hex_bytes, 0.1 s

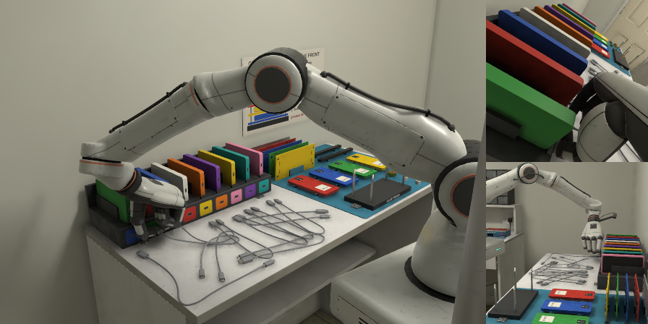R -221 556 1023, -4 99 11, 75 -4 66, 0, tips 23 51 154, 26 80 156, 9 64 90, -14 61 81, -31 59 73. Base. Camera 572, -1 34 94, 100 2 0

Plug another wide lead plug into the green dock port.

8177F47FF800800800FFF8008008008008008008007F97EF800800800800800800800800800
